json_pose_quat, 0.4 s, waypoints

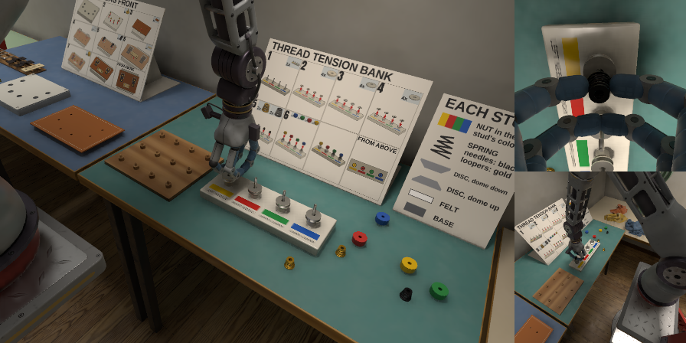R 643 -65 72, 0 0 -100, 100 1 0, 15, tips 18 -16 130, 18 15 131, -18 6 130, -18 -6 130. Base. Camera 120 -429 575, 68 40 -62, 55 -84 6
{"arm": {"position": [0.643, -0.065, 0.072], "rotation": [0.002, -0.705, -0.709, 0.000], "gripper": 0.015, "thumb": [0.018, -0.016, 0.130], "index": [0.018, 0.015, 0.131], "middle": [-0.018, 0.006, 0.130], "ring": [-0.018, -0.006, 0.130]}, "base": [0.000, 0.000, 0.000]}

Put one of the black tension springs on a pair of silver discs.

{"arm": {"position": [0.643, -0.065, 0.052], "gripper": 0.000, "thumb": [0.018, -0.012, 0.128], "index": [0.018, 0.009, 0.128], "middle": [-0.018, 0.002, 0.128], "ring": [-0.018, -0.002, 0.128]}}
